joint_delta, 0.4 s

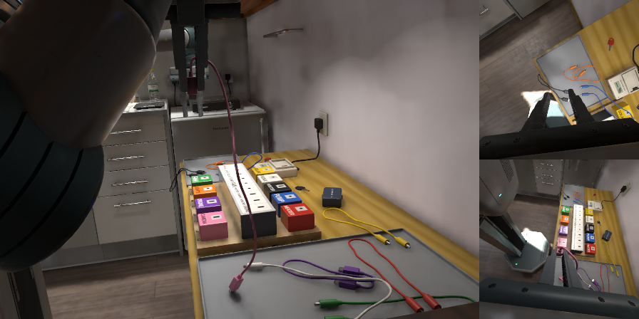R joints 42 64 -4 135 123 -98 -20, 364 -266 369, -1 60 -80, 100 0 -1, 14. L joints 97 89 -96 126 -89 91 -73, 397 490 214, 0 0 -100, 94 -35 -1, 46. Torso joints 711. Base. Camera 334 -862 400, 16 95 -26, 98 -18 -6

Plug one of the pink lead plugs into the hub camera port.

R509374360514322522537486 L500501500500500499500500
